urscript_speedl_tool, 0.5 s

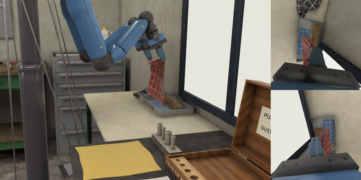R 147 184 1537, 42 90 13, -86 44 -25, 2. L 90 212 1735, 42 90 12, 86 -44 25, 2. Base. Camera 1289, 0 23 97, 100 -1 0

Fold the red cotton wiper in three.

speedl(in_tool([0.000, 0.000, 0.000, 0.00, 0.00, 0.00]), a=5) # right
rq_move(255) # right
speedl(in_tool([0.000, 0.000, 0.000, 0.00, 0.00, 0.00]), a=5) # left
rq_move(254) # left
set_base([0.000, 0.000, 0.000])
